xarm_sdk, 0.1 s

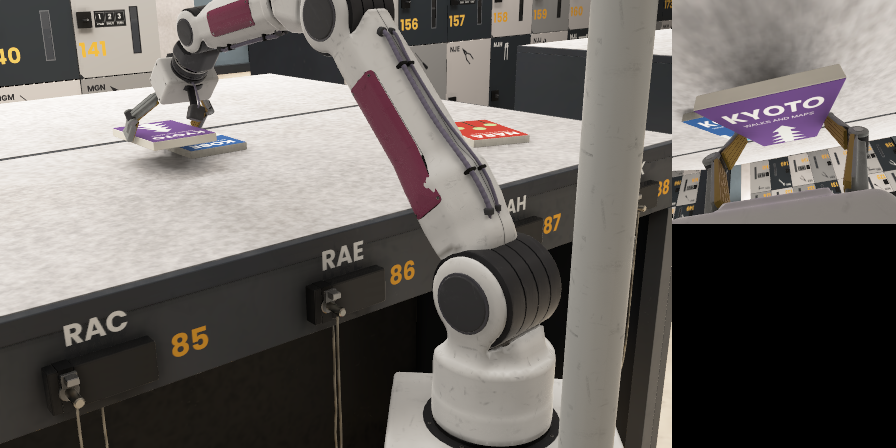R 609 -518 1143, 51 -50 -70, 71 71 1, 124. Camera 84 845 1411, 14 -94 -31, -99 -14 -3
arm.set_servo_cartesian([608.7, -518.3, 1143.1, 179.5, 45.9, 134.6])
arm.set_gripper_position(735)

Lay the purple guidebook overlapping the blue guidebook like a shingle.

arm.set_servo_cartesian([578.4, -574.0, 1143.1, 180.1, 46.1, 135.0])
arm.set_gripper_position(677)
